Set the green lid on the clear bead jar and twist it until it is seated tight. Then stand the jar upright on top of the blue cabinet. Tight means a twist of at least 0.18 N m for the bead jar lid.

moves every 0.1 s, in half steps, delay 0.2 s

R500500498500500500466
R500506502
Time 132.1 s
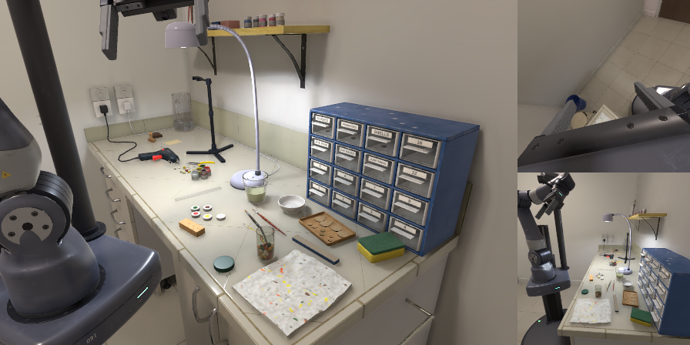C523 R467504357509573433401512500110e388477361

R500514506502498502500
R503530514506494506500
R505548522511492509500
R508568532513488511500
R508582542517486513500
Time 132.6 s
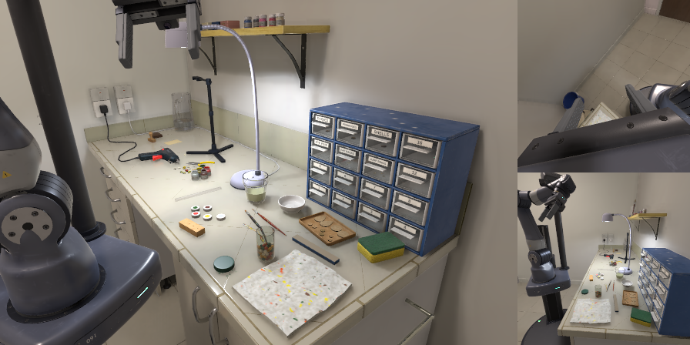C523 R468511360508576436400508497076e389477361

R508592546519484513500
R510594546519482513500
R510594546519482513500
R511592548519482513500
R509592548521482513500
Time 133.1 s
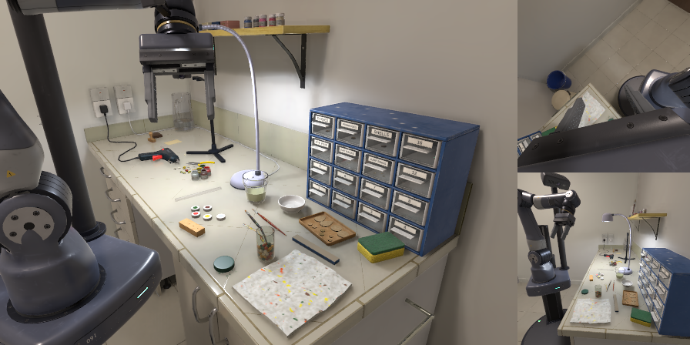C523 R471535373507586450402497482076e393476363

R508592546521482511500
R508592546519482509500
R508592546519480509500
R510592546520480509500
R510590546520480509500
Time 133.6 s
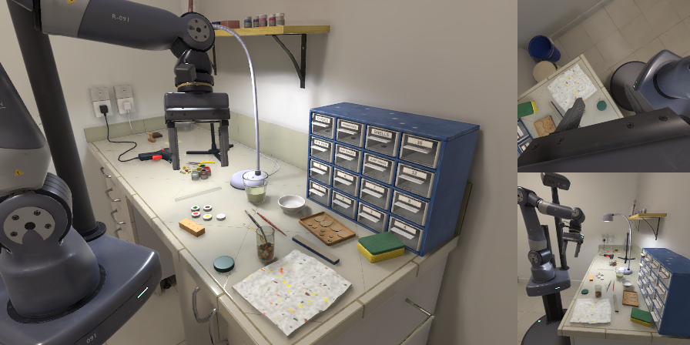C523 R473561386504594466407492464076e402475368

R508592546520480507500
R508592546520480507500
R508592542518480505500
R508594538518480505500
R506594532518480503500
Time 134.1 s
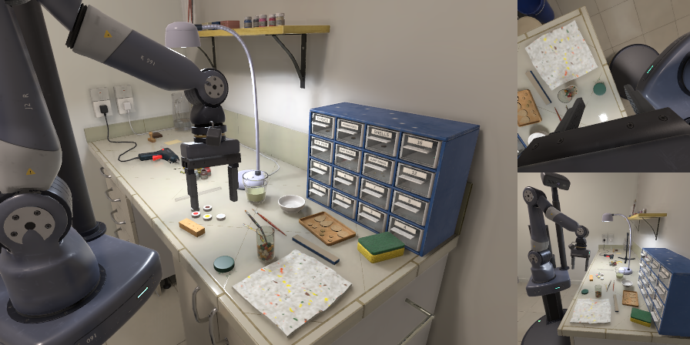C523 R476584397502599483415492448076e414476374

R503596526516480503500
R501588518514482503500
R501576510510486501500
R500556504508490500500
R500536502506494500500
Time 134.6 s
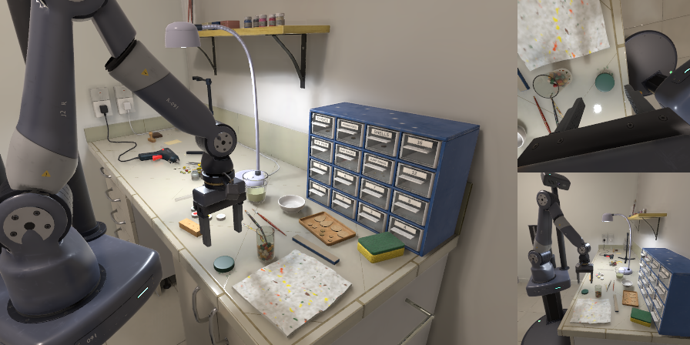C523 R477611405500600498426498432076e435483385

R498518498502496500500
R498504498
hold
hold
hold
hold
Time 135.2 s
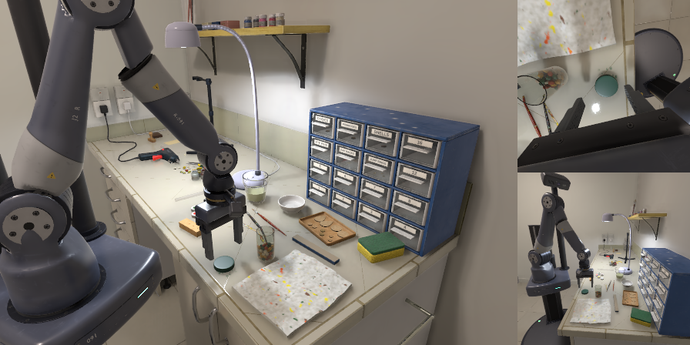C523 R477616405500600500429500430076e440485387

hold
hold
R498498496
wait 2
R498500500500500500488
R498504498500496500500
R498508494500488500500
R498514492500480500500
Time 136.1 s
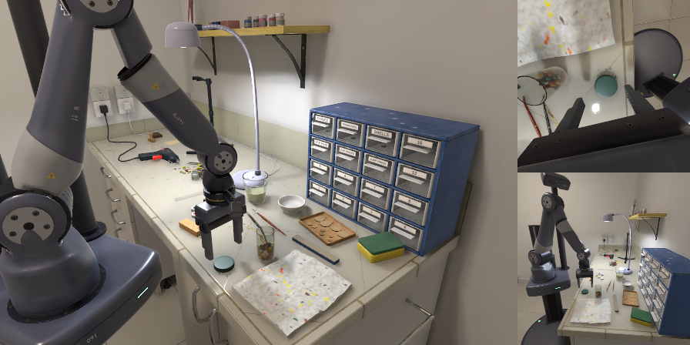C523 R477616405500600500429500430070e440485387

R498520492502476500500
R498526492502478500500
R498532492500484500500
R498526496
R498518498
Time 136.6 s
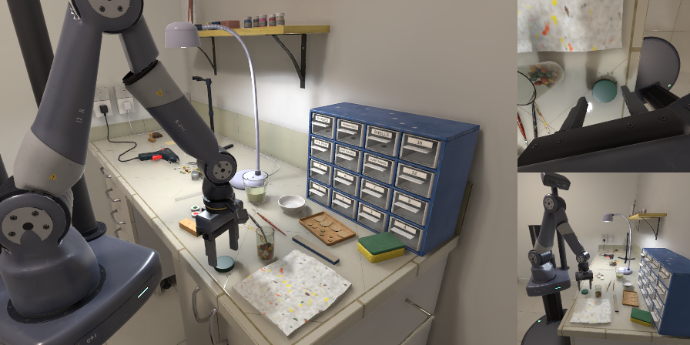C523 R476622404500600500443500418064e445488388

R498508500
R498502498
hold
R500500498500500500460
R500500500500500500460
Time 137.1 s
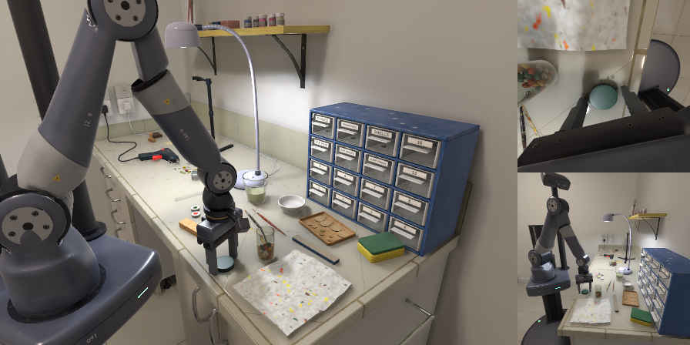C523 R476626403500600500444500417064e447489390

R498498500500500500460
R498498498500500500460
R498498498500500498490
R500500498500500498490
R500500498500498500490
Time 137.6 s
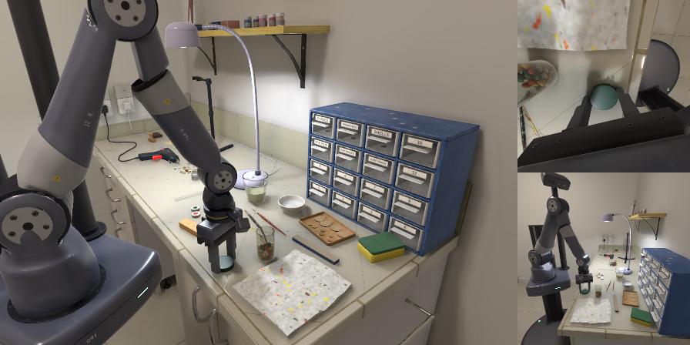C523 R476626403500600500444500417048e447489390

hold
hold
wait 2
R498486498502498500500
R498472498502496500500
R498448498500492500500
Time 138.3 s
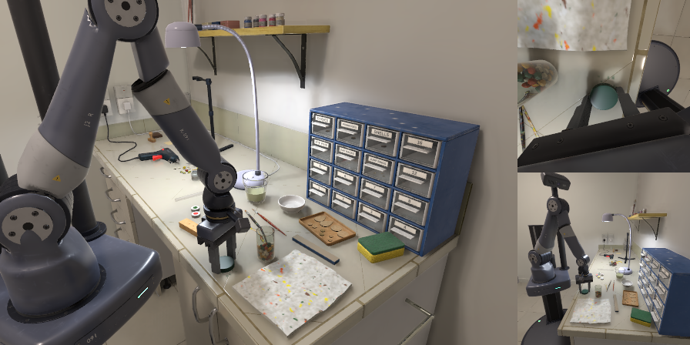C523 R476626403500600500445500416048e446489389

R502428500500486500500
R510410503500478500500
R524408509500472500500
R549432519500468500500
R572466528500466500500
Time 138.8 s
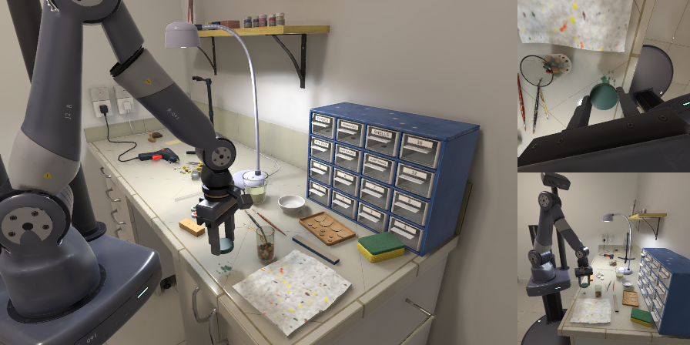C523 R478608404500600500457500410048e432481382

R578498528500470500500
R569512526500474500500
R549512519500482500500
R529506511500490498500
R512502503
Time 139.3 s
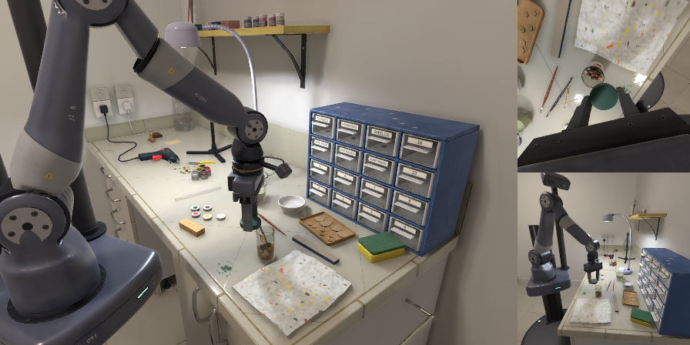C523 R496603411499600500484500401048e442486386

hold
hold
hold
R506504496
R514512493
R514516493
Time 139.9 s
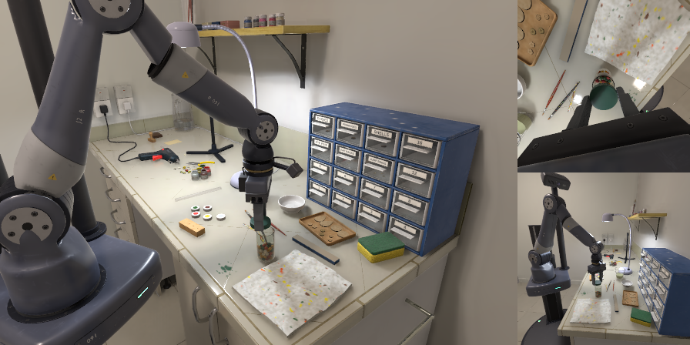C523 R499603412500600500487500401048e444487387

R506518496
R502518498
R500512498
R498506498
R498502498
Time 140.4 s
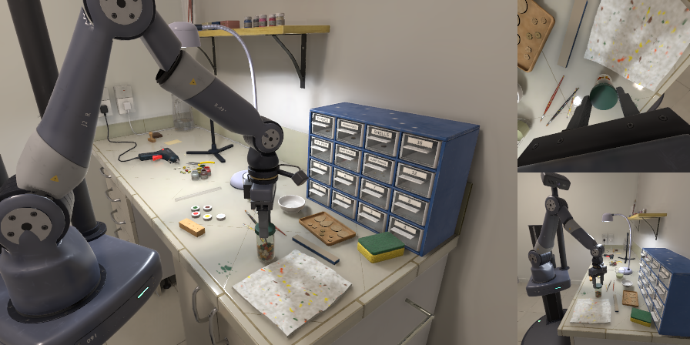C523 R501608411500600500487500401048e448489388

hold
hold
hold
hold
R498510498500514500500
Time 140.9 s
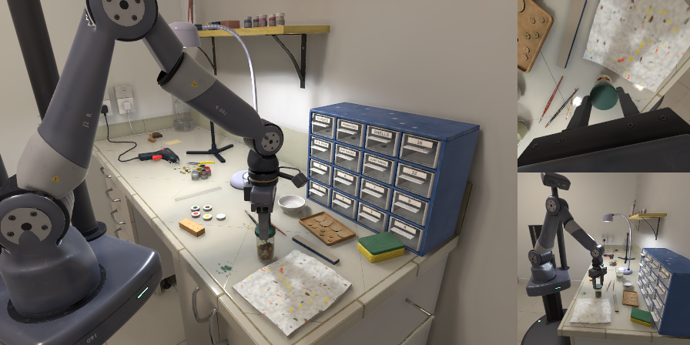C523 R501609411500600500487500401048e448489388

R498518498500534500500
R498520498500560500500
R498522498500582500500
R498524498500600500500
R498524498500608498500
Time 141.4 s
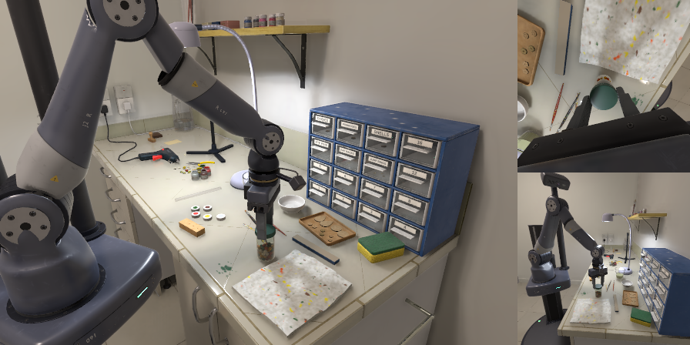C523 R501609411500600500455500411048e448490388

R498526498500612498500
R498526498500612500500
R498528498500612498500
R498528498500612498500
R498530498500612500500
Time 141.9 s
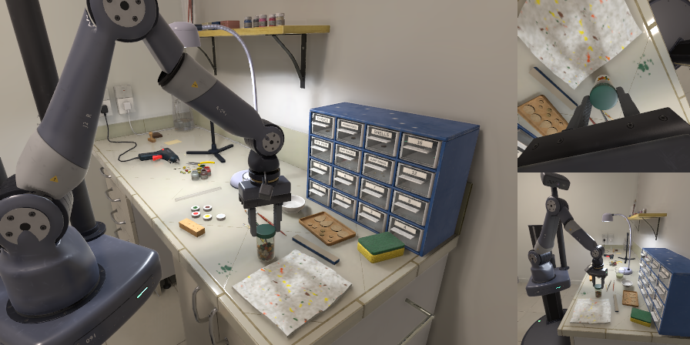C523 R501609411500600500400500491048e448490388

R498530498500612500500
R498532498498612498500
R500534498498612500500
R500534498500610500500
R498536498498612500500
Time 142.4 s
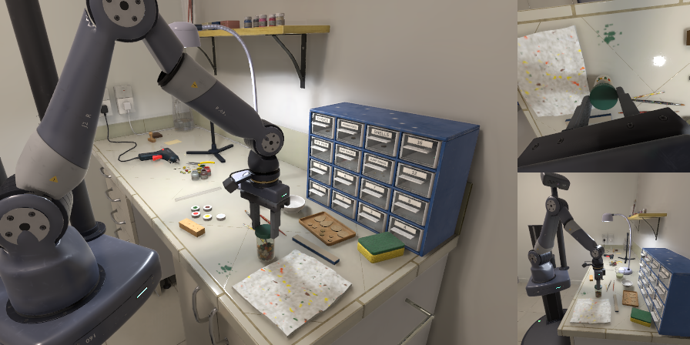C523 R501609411500600501442499582048e449490388

R498536498498612500500
R498538498498614500500
R498540498498612500500
R498540498498612500500
R498542498500614502500
